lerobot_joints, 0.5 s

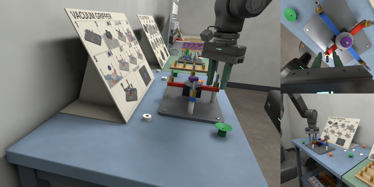R joints -24 26 118 0 36 -33, 374 70 76, 0 0 -100, 84 -54 0, 35. Torso joints 469. Camera 426 703 257, 27 -89 -36, -95 -31 5
{"j1.pos": -24.3, "j2.pos": 25.5, "j3.pos": 118.0, "j4.pos": -0.2, "j5.pos": 36.3, "j6.pos": -32.5, "grip.pos": 32, "t1.pos": 468.9}

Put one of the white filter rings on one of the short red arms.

{"j1.pos": -21.0, "j2.pos": 21.7, "j3.pos": 117.6, "j4.pos": 0.0, "j5.pos": 41.0, "j6.pos": -41.0, "grip.pos": 32, "t1.pos": 468.9}
